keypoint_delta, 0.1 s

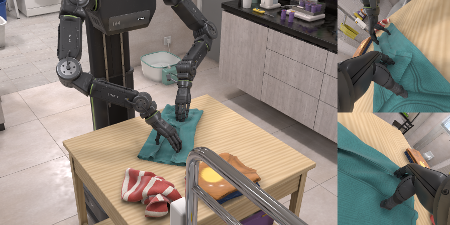R -7 942 1375, 1 100 -1, 92 -2 -40, 80, tips 14 -5 103, 18 88 105, 3 87 105, -11 88 103, -24 87 86. L 42 941 1610, -1 100 -3, 17 3 99, 80, tips 12 9 104, 17 -79 106, 3 -88 105, -11 -88 102, -23 -87 87. Base. Camera 1776, 0 50 87, 100 1 0

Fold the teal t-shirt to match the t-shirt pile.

R513502500500499488499500513t501501501i500500499m501501500r500500500l500500500 L485502504489499499512501505t500501499i501502500m500500500r500500499l499500500 B500500500
